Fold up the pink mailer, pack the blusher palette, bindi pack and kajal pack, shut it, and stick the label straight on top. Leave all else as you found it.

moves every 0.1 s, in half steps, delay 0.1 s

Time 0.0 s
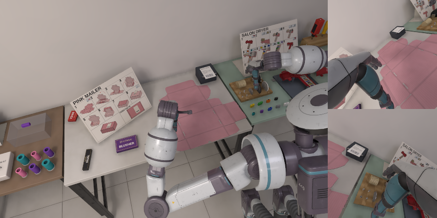C550 R607751506500600500493500600119t521486652i530630654m506630655e723712478 L485752441499600501507501400119t521514652i530370654m506370654e461773333

hold
R500496500 L500498500
R500490500e495514505 L500490500e501496506
R500478500e493522508 L500480498e500490508
R500470500e491514506 L500470500e500482508
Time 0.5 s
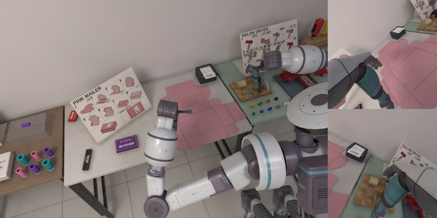C550 R607749506500600500493500600119t521486652i530630654m506630655e723713478 L485750441499600501507501400119t521514652i530370654m506370654e461772334

R500464498e490502502 L500464500e500472508
R500452498502500500500e490490500 L500452500e500462508
R500448500e490486500 L502448498e498458509
R500440500e488482501 L502442500e494454511
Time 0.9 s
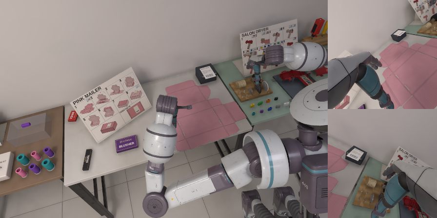C550 R607742506500600500494500600119t521486652i530630654m506630655e721714479 L485743441499600501507501400119t521514652i530370654m506370654e461766336

R500448500e491478498 L500446502502500500500e496456509
R500456500e493478497 L500454502e497462507
R500460500e493478497 L500462500e499466504
R498462500e493478497 L500462500e499466504
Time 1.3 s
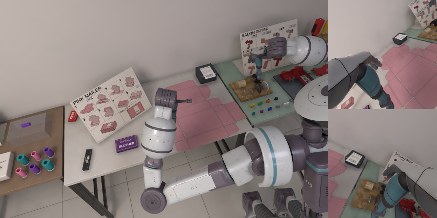C550 R607729506500600501494499600119t521486652i530630654m506630655e719710479 L485730441500600502507502400119t521514652i530370654m506370654e460757338

R498462500e495476497 L500462500e499464504
R500462500e495476497 L500460500e499464504
R502460500e497474497 L500460500e501464504
R500458500e497472495 L500456500e501462504
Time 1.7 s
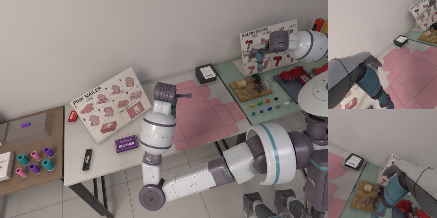C550 R607722506500600501494499600119t521486652i530630654m506630655e718704478 L485723441500600502507502400119t521514652i530370654m506370654e460750339

R500452500e497466495 L500454500e500458502
R500452500e496466493 L500454498e500456502
R500452500502500500500e496466493 L500454498e500458502
R500454498e496466493 L500454500e500458502
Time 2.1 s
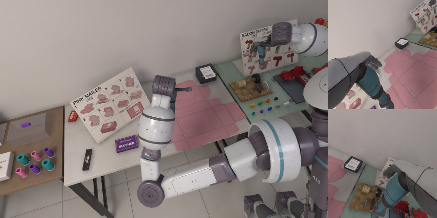C550 R607711506500600501494499600119t521486652i530630654m506630655e717698477 L485712441500600502507502400119t521514652i530370654m506370654e460741340

R500452498e496464491 L500450500e500454502
R500450500e496464491 L500450500e500454502
R500450500e495464489 L500452500502500502500e500454500
R500456498e495466489 L500458500e502460498
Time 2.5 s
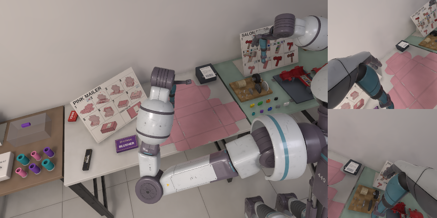C550 R607700506500600501494499600119t521486652i530630654m506630655e716690475 L485702441500600502507502400119t521514652i530370654m506370654e460731340

R500460498e497470486 L500460500e502462500
R500460500e497470484 L500458500e502460500
R500462502e496470482 L500460500500500500500e502458498
R500466502e496476480 L500464500e503460497
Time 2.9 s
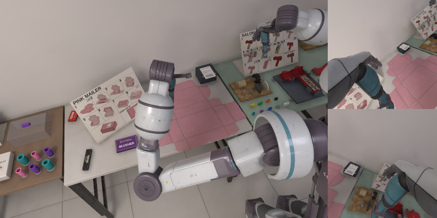C550 R607691506500600501494499600119t521486652i530630654m506630655e715683472 L485693441499600503507503400119t521514652i530370654m506370654e460722340

R500474500e497478476 L500472500498500500500e505464495
R498486500498500500500e497488476 L500482502e507472492
R498498502e493506485 Le503486497
R499508504e493522495 L500502502
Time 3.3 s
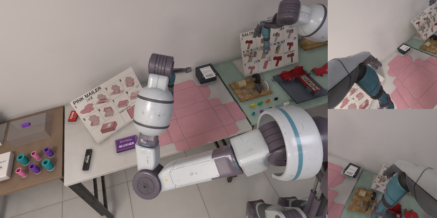C550 R607686506500600500493500600119t521486652i530630654m506630655e714678468 L485688441499600501507501400119t521514652i530370654m506370654e461715339

L500502502500500500500
L498494502500500500500
hold
R501496496500500500500
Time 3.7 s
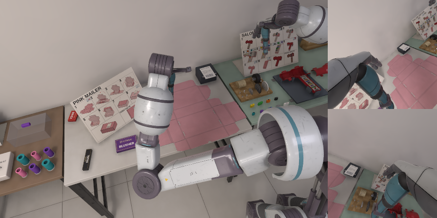C550 R607688507500600500493500600119t521486652i530630654m506630655e713681467 L484688442499600500507500400119t521514652i530370654m506370654e461714339

R502496498
B498503501
B495507504
B491512506
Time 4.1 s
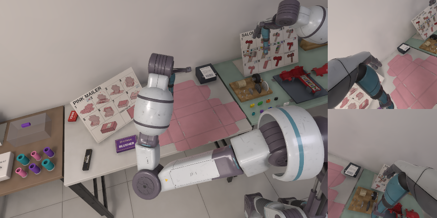C550 R606688506500600500493500600119t521486652i530630654m506630655e712681467 L484688441499600500508501400119t521514652i530370654m506370654e461714338

B487516508
B484521510
B481525512
B479528514
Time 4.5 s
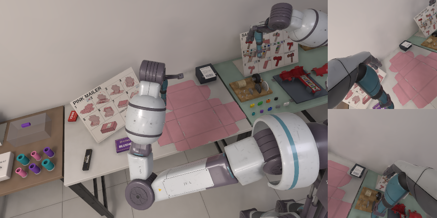C550 R597688500500600500491500600119t521486652i530630654m506630655e703681463 L476688432499600500510501400119t521514652i530370654m506370654e455714329

B477530516
B475533517
B473535517
B471536518
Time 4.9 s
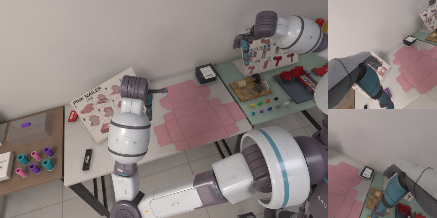C550 R575688486500600500486500599119t521486652i530630654m506630655e686681456 L458688412499600500515501401119t521514652i530370654m506370654e444714311

B470537519
B470538520
B471538519
B472538519
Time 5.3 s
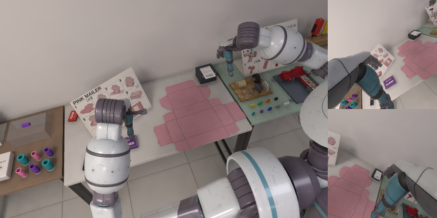C550 R552687469500600500480500598119t521486652i530630654m506630655e665681445 L439688388499600501520501402119t521514652i530370654m506370654e431714287

B472537518
B473535518
B475532516
L504498499 B477529515
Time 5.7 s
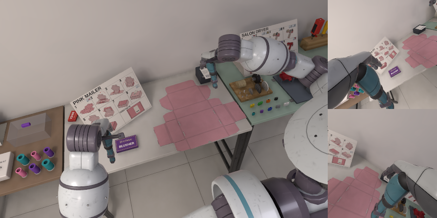C550 R530688452500600500475500597119t521486652i530630654m506630655e644681434 L422688365499600501526501403119t521514652i530370654m506370654e420714263

B479526513
B482523512
B486519510
B489515508
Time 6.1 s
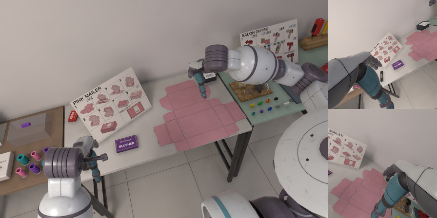C550 R518687440500600500472500596119t521486652i530630654m506630655e630681425 L413688350499600501529501404119t521514652i530370654m506370654e412714245

B492511505
B495506503
hold
hold
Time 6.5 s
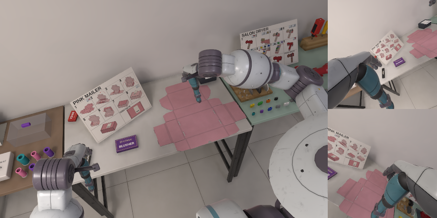C550 R511687434500600500470500595119t521486652i530630654m506630655e623681421 L407688342499600501531501405119t521514652i530370654m506370654e409714237

hold
hold
hold
hold
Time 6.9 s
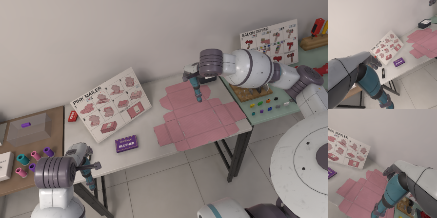C550 R512688434500600500470500595119t521486652i530630654m506630655e624681421 L408688343499600500531501405119t521514652i530370654m506370654e410714237

hold
hold
hold
Lt503499501i500498499
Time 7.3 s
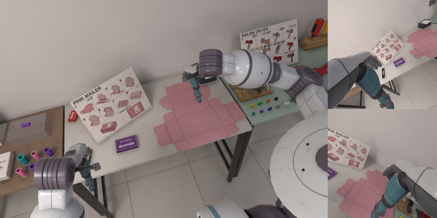C550 R512687434500600500470500595119t521486652i530630654m506630655e624681421 L408688342499600501531501405119t521514652i530370654m506370654e410714237

Lt534478503i501492497m500492499
Lt566442491i504473486m500476495
Lt569408467i506465477m500458485
Lt529394445i506467474m501458480
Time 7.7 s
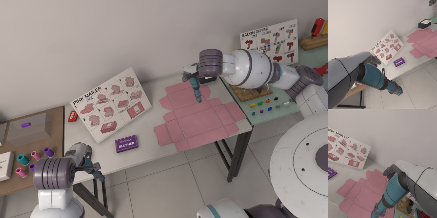C550 R512687434500600500470500595119t521486652i530630654m506630655e624681421 L408688342499600501531501405104t575476650i532352645m506352652e410714237

Lt488416450m501468478
Lt475453471m500485487
Lt480480488i501494493m500493492
Li501495494
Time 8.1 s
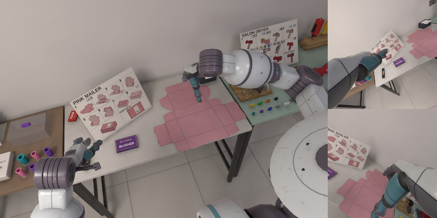C550 R512687434500600500470500595119t521486652i530630654m506630655e624681421 L408688342499600500531501405038t583380596i537330628m506313629e409714237

Rt503501501i500502499 Lt494497499m500498498
Rt534522503i501508497m500508499 Li500495494
Rt566558491i504527486m500524495 Lt499499500i500494493
Rt569592467i506535477m500545483
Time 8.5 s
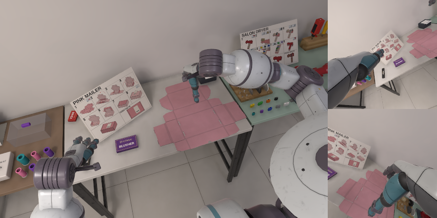C550 R512687434500600500470500595119t532491654i530632652m506632654e624681421 L408688342499600501531501405033t572373592i537328626m506310625e410714237

Rt529606445i506533474m501541480
Rt488584450m501526484 Li500500499
Rt475548471m500515487
Rt486517488i501507493m500509491
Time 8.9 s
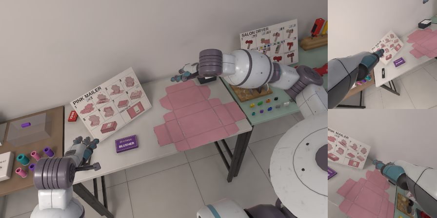C550 R512687434500600500470500595047t594607604i536669629m506681635e623681421 L408688342499600501531501405034t573372592i537326624m506310626e410714237

Rt489507498 Li501495493
R510510506500494498500t496503499i501505495e522492499 L507508505500502500500
R535532519497480497500t496502499i500501499e569486495 L526528515502506500500
R563554533494468493500t499500500i500501498e600506488 L547550529502512500500
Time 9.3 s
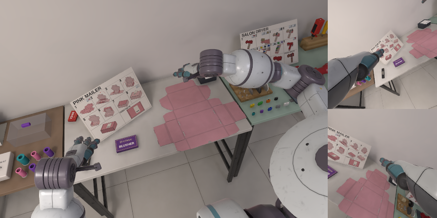C550 R513689435501600500467500594035t575627592i538675623m506690626e625680421 L409689343499600501530501404034t573372592i537327624m506310626e410714237

R584572547494460491500t498501500i500502497e612532477 L569568542502516500500
R588578556494454491500t498501500i500500499e610542472 L578576548504518499500
R586578563492452492500i500504495e597548468 L579582550504520499500
R582580564492452492500e581552468 L576586549504522499500
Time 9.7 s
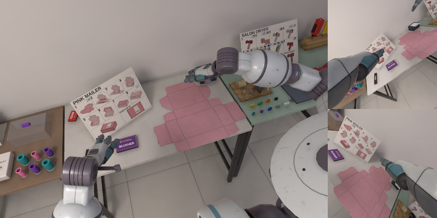C550 R530704445509600498440508580033t573628592i537673625m506690626e646684417 L423704352499600503518503402034t573372592i537326624m506310626e412720237

R577578569494452491500 L576584549506520499500
R574578574494454489500i500499500 L580584546506520499500
R572578576494454489500i500499500 L583584541506520499500
R569578579494452491500i500499500 L584584539506520499500
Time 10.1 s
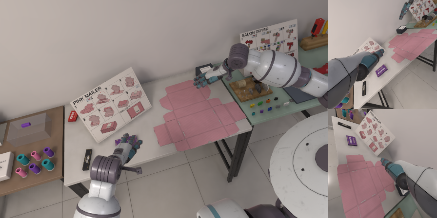C550 R546720459518598497417517553032t572628592i537672626m506690626e660692411 L440722362500600505503505400034t573372592i537326624m506310626e415726238

R564580584494452491500i501506493 L585586533506522499500
R558580586494452489500 L586586528506522499500e527546510
R552580587494452489500 L587586524505520497500e531552512
R546580588495452489500 L588584520505520497500e535554511
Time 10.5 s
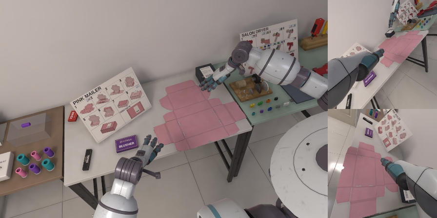C550 R560737477526597500405525520033t572628592i537674624m506690626e661697410 L458740368501600508488508401034t573372592i537326624m506310626e418733240

R541582591495452487500i500499500 L591584515504520499500e539556508
R527584584497454488500 L592584510506520499500e544556507
R502588563498466492500 L592584508506520499500e546556504
R480590537499478494500i501506493 L593586506503522497500e548558504
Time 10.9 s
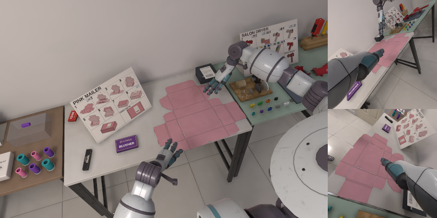C550 R568755496531595505406532486032t572628592i537671627m506690626e647698414 L478758371503599510474510404034t573372592i537326624m506310626e426744243

R467568517 L594582508505522497500
R470546504 L590584509506518499500
R484526500503500497500 L585588504504512499500
Ri500499500 L572584503502508500500
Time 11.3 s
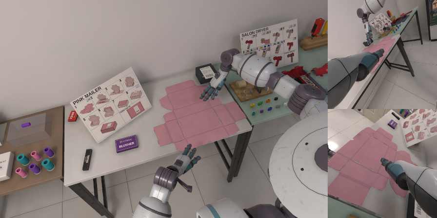C550 R562769499533594506408534480034t572628592i537675623m506690626e633703416 L497776373505599512461513409034t573372592i537326624m506310626e436756245

L555574500
L537556500
Ri501506493 L516530499
hold
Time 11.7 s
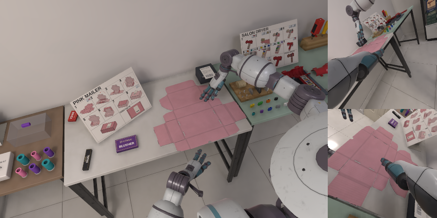C550 R562769499534594507408534480032t572628592i537671628m506690626e633703416 L508790373505599512458513410034t573372592i537326624m506310626e446764244

hold
Ri500499500 L500500500
Ri500499500
Ri500499500e492522493
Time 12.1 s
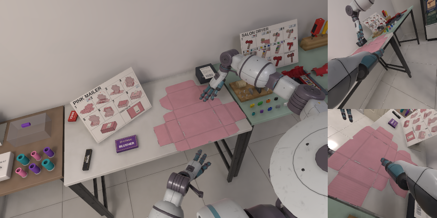C550 R562769499534594507408534480032t572628592i537672626m506690626e633703416 L507790373505599512458513410034t573372592i537326624m506310626e447764243

Ri500506492e485540489
Re481546486
R500498500e479544486
Re475542487
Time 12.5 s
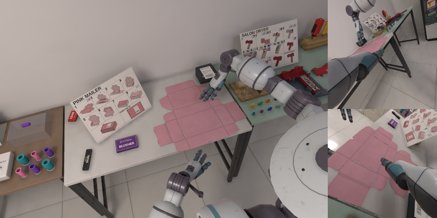C550 R562769499533594507408534480033t572628592i537673625m506690626e630710414 L507790373505599512459513410034t573372592i537326624m506310626e447764243

Re472542486
Ri500499500e468538486
Ri501503495e466536485
Re462534486
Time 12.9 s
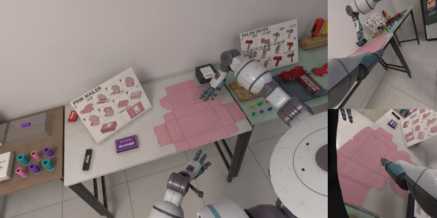C550 R562768499533594507408534480033t572628592i537673625m506690626e625719411 L507790373505599512459513410034t573372592i537326624m506310626e447764243

Re460532484
Re458530485
R498500500e456528485
R498500502i500499500e454526486
